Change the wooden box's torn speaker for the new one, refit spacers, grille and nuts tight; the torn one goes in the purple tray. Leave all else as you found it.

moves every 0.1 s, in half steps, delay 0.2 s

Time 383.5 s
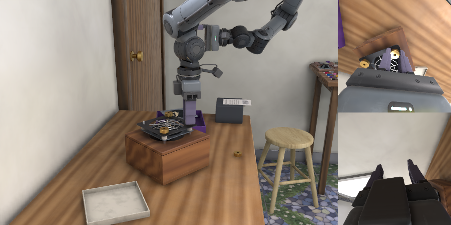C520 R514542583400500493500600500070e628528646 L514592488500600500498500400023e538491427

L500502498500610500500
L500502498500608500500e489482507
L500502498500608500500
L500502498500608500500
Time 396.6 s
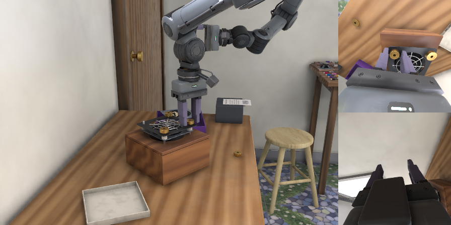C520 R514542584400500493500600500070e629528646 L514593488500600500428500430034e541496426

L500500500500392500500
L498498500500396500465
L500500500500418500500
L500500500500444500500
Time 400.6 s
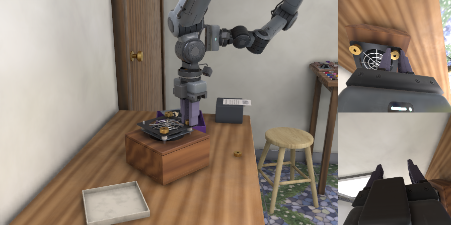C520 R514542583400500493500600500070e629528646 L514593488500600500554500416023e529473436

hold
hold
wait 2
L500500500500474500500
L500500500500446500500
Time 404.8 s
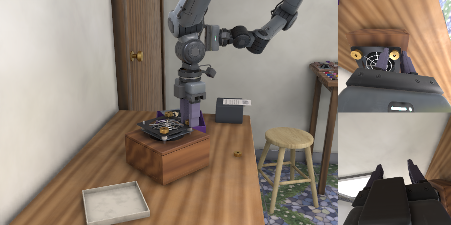C520 R514542583400500493500600500070e629528646 L514593488500600500548500412035e530474435

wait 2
L500486500
L504472500500496500500e500478494
L523468508500478500500
L549472518500456500500
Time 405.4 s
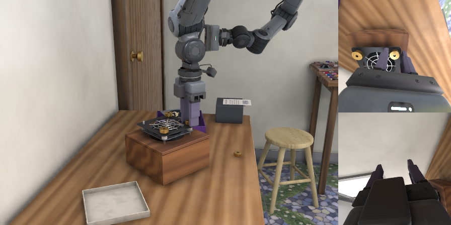C520 R514542584400500493500600500070e629528646 L514591488500600500548500412035e530472434

L562484523500432498500
L562496523500412498500
L562500523500404500500
L562500523500404500500
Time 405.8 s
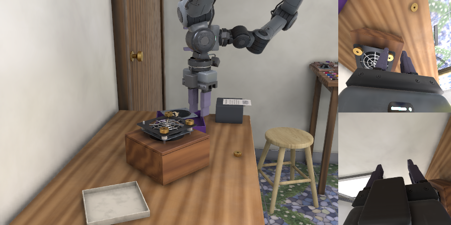C520 R514542583400500493500600500070e628528646 L525586492500600500579500439035e531474433

L560504523500404500500e497522512
L558508523500402500500
L558514523500402500500
L557524520500404500500
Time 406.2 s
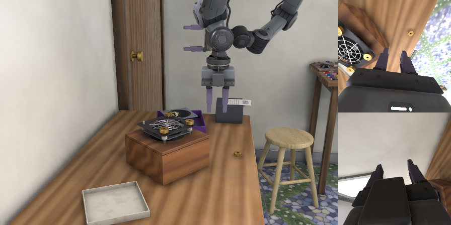C520 R514542583400500493500600500070e629528646 L539587497500600500600500508035e531480435

L549534518500404500500
L541544515500402500500e506550521
L529554512500402500500e509550517
L517560507500404500500
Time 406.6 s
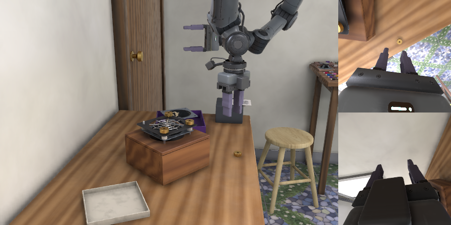C520 R514542583400500493500600500070e629528646 L550593502500600500568500574035e532491439

L510564503500404500500
L504566500500406500500
L502570500500420500500
L500570500500440500500
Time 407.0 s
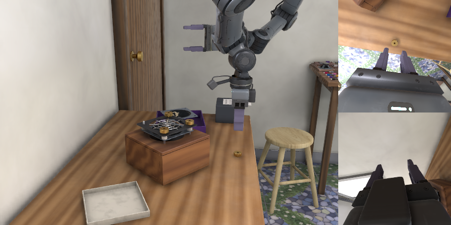C520 R514542583400500493500600500070e628528646 L554607503500600500500500600035e536503440

L500558500500468500500
L500538502
L498518500
L500504500502500500500
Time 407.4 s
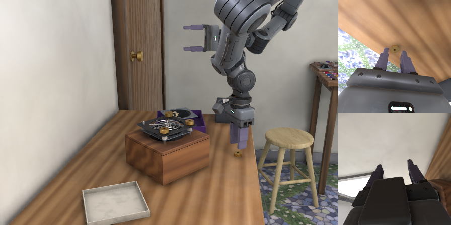C520 R514542583400500493500600500070e628528646 L554620503500600499463501593035e540510442

Le496494502
hold
L498500500
hold
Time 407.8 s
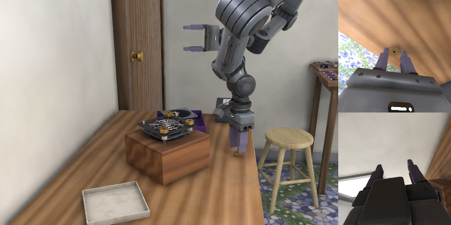C520 R514542583400500493500600500070e629528646 L554622503500600500463500593035e540510442

L502508498
L502518500
L502522500
L500522500500500500465
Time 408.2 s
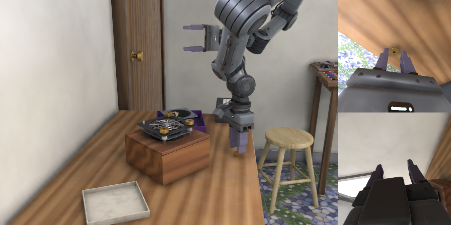C520 R514542583400500493500600500070e628528646 L554623503500600500463500593035e541511442

L498514500
L500506500
hold
hold
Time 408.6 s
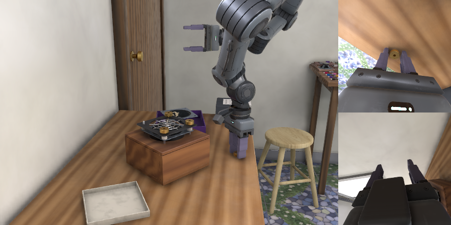C520 R514542584400500493500600500070e629528646 L554627503500600500463500593032e541512443

hold
L500496500
L500490500
L500478500
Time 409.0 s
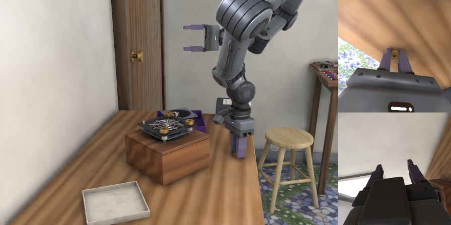C520 R514542583400500493500600500070e628528646 L554627503500600500463500593023e541512443

L500464500500498500500
L500438500500486500500
L500414500498468500500
L498404500498440500500e492470479
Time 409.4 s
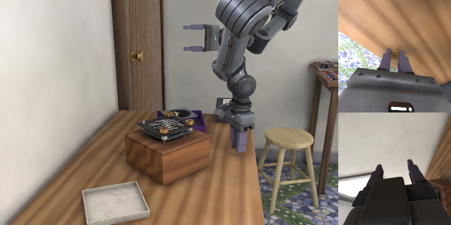C520 R514542584400500493500600500070e629528646 L554618503500600500459500591023e540509440

L496404500500416500500e491468481
L490406499500404498500e491468483
L480410496498400498500e483458491
L458422493498400498500e468426500
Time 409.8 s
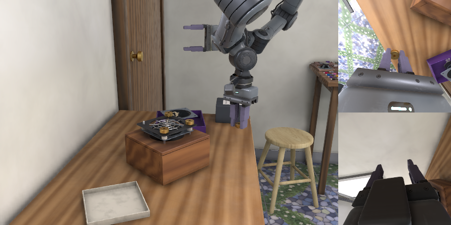C520 R514542583400500493500600500070e629528646 L553596503500600501415499553023e539502435

L436436491498398500500e466414497
L421458488498398500500e483438489
L413478485500400500500e499468482
L409490487500400500500
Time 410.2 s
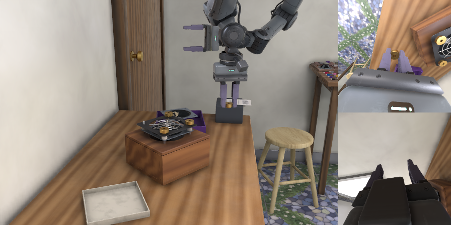C520 R514542583400500493500600500070e629528646 L541583501500600500402500479023e533487433

L407498487500400500500
L405502485500400500500
L407500485500402502500
L407500485500402502500e495502510
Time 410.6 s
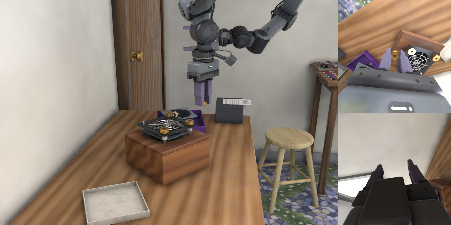C520 R514542584400500493500600500070e629528646 L520581498501600500445500416023e534486431

L407500487500400500500e491500517
L405498487500400500500e488502525
L405500485500406502500
L407500485500430502500
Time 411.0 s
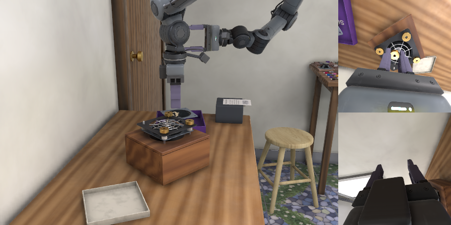C520 R514542583400500493500600500070e629528646 L499581494501600500519500402023e532486435

L415502487500454502500
L438508491500474502500
L468514494500486500500
L490512497
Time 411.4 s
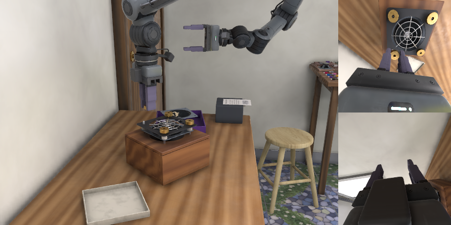C520 R514542584400500493500600500070e629528646 L481582491500600500556500417023e529488443

hold
hold
hold
L500510500
L502520500
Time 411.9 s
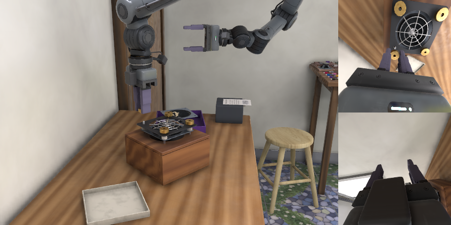C520 R514542583400500493500600500070e629528646 L480584491500600500558500419023e529488444

L504524500
L502522500
L500514500
hold
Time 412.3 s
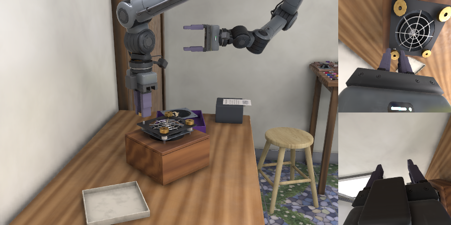C520 R514542583400500493500600500070e629528646 L480588491500600500558500419023e529491446

hold
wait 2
L500504500
L500508500
L502510500
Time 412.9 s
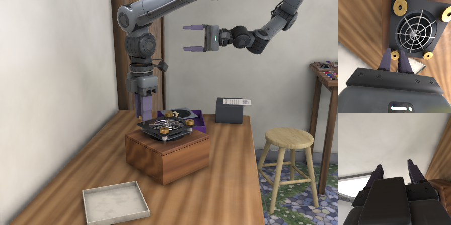C520 R514542583400500493500600500070e629528646 L480589491500600500558500419023e529491446

L500510500
L500510500
L500508500
L500504500
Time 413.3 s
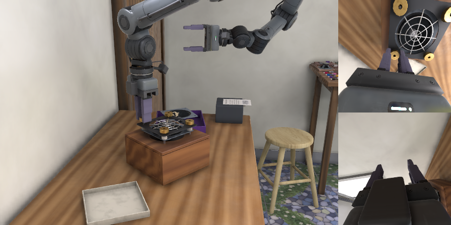C520 R514542583400500493500600500070e629528646 L480591491500600500558500419023e530492447

hold
hold
L500500500500526500500
L500500500500556500500
L500500500500580500500
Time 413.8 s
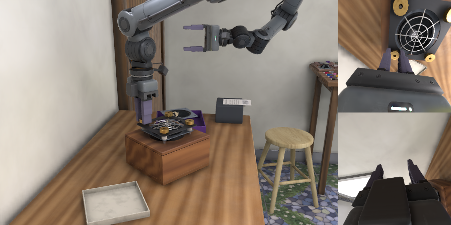C520 R514542583400500493500600500070e629528646 L480592491500600500556500417023e529492447

L500500500500598500500
L500500500500606500500
L500500500500608500500e492474505
L500500500500608500500
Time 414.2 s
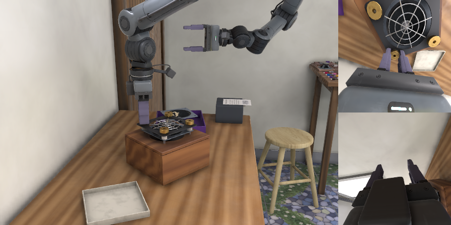C520 R514542583400500493500600500070e629528646 L480592491500600500494500400023e528489448

L500500500500608500500
L500500502500608500500
L500500502500608500500e493474510
L500500502500608500500
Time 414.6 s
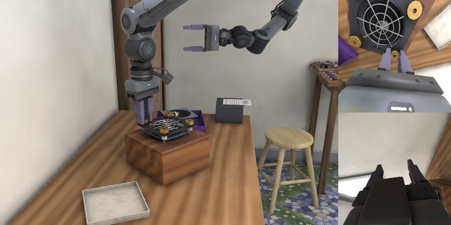C520 R514542583400500493500600500070e628528646 L480592491500600500422500438023e527484449

L500500502500608500500
L500500502502608500500e493472512
L502500502500608500500
L502500500500608500500e495486508
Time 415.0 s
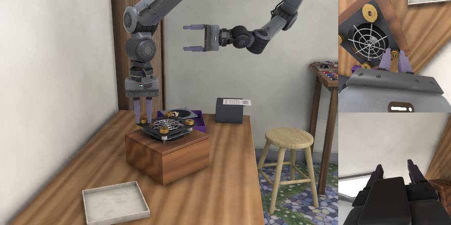C520 R514542583400500493500600500070e628528646 L480592491500600500401500516023e525478452

L502500500500608500500e498494502
L502500500500608500500e498498502
L502500500500608498500e500500502
L502500500500608500500e500502498
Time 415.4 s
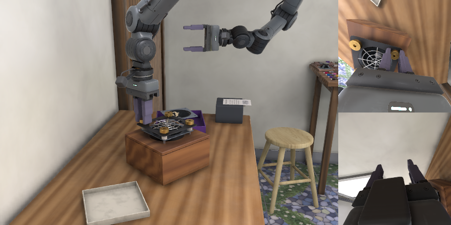C520 R514542583400500493500600500070e629528646 L480592491500600500445500584023e524476453

L502500500500608500500e500502498
L502500500500608498500e500498502
L502500500500608498500e500498502
L502500500500608500500e500502498
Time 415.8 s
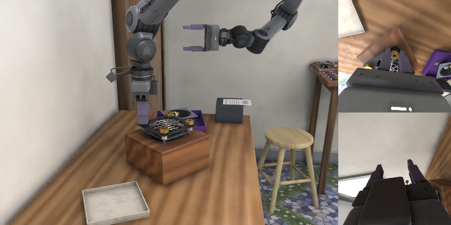C520 R514542584400500493500600500070e629528646 L480592491500600500525500597023e524476453

L502500500500608500500e500502498
L502500500500608500500e500500498
L502500498500608500500e498498500
L502500498500608500500e498500500
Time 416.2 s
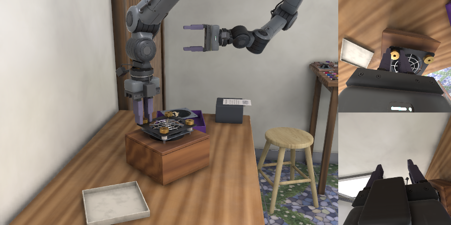C520 R514542583400500493500600500070e629528646 L480592491500600500589500546023e524476453

L500500498500608500500
L500500500500608500500
L500502500500606500512
L500502498500590500500
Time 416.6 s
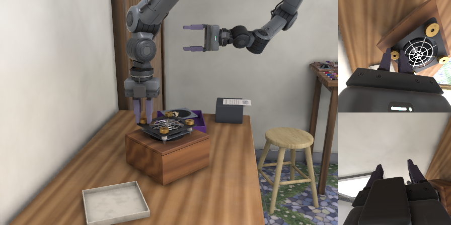C520 R514542584400500493500600500070e629528646 L480592491500600500594500465023e524474455

L500502498500566500500
L500502498500536500500
L500500500
hold
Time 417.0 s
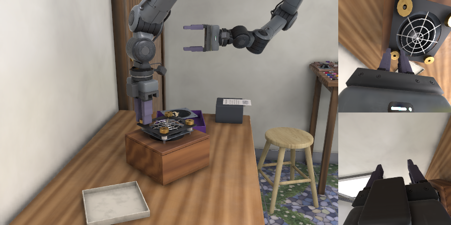C520 R514542584400500493500600500070e629528646 L480592491500600500558500418034e523470457

hold
hold
hold
L500500500500468500500
L500500500500432500500
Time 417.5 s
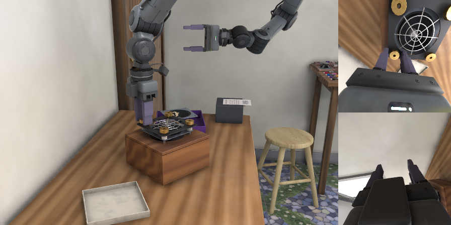C520 R514542583400500493500600500070e628528646 L480592491500600500556500417035e523470457

L500502500498410500500
L500500500498398500500
L500500500500394500500
L500500498500392500500
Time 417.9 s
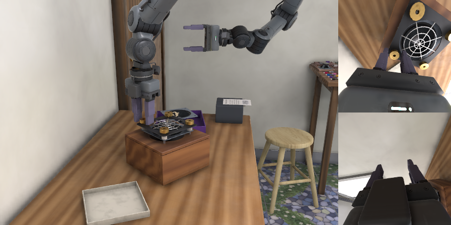C520 R514542583400500493500600500070e628528646 L480592491500600500591500458035e524475454

L500500500500392500500
L500500502500392500500
L500500500500392500500
L500500500500392500500
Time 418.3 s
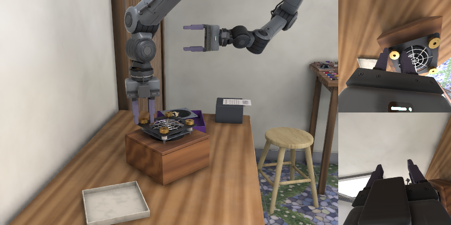C520 R514542583400500493500600500070e628528646 L480592491500600500592500539035e525481451

L500500500500392500500
L500500500500392500500
L500502500498392500500
L500502500498392500500
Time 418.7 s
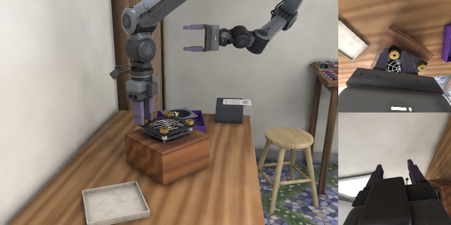C520 R514542584400500493500600500070e628528646 L480592491500600500533500594035e527486448

L500500502500392500500
L498500500500394500500
L498500498500394500500
L500500500500392500500e506514496
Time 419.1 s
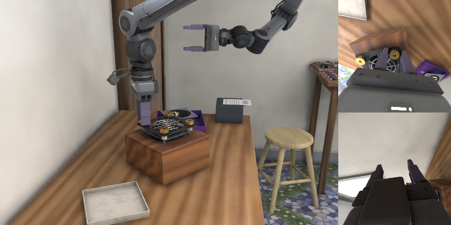C520 R514542583400500493500600500070e629528646 L480592491500600500452500588035e529492448

L502500500500392500500
L500500502500392500500
L500502500500392500500
L500500500500392500500
